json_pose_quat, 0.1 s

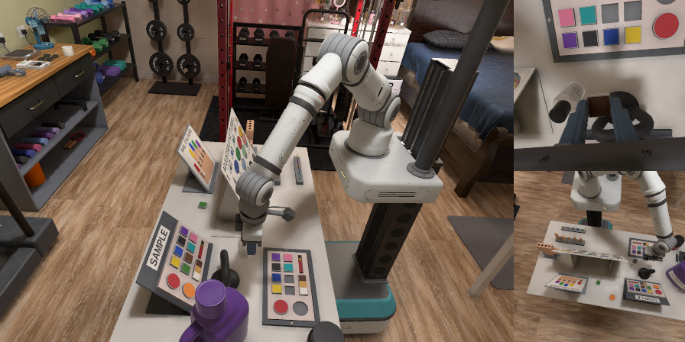R 502 406 930, -2 -9 -100, 7 99 -9, 26. Camera 554 981 1607, -7 -80 -59, -100 5 5
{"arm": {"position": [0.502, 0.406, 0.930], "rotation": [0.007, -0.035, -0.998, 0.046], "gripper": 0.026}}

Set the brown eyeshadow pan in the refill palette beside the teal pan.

{"arm": {"position": [0.454, 0.412, 0.901], "rotation": [0.003, -0.038, -0.998, 0.048], "gripper": 0.021}}
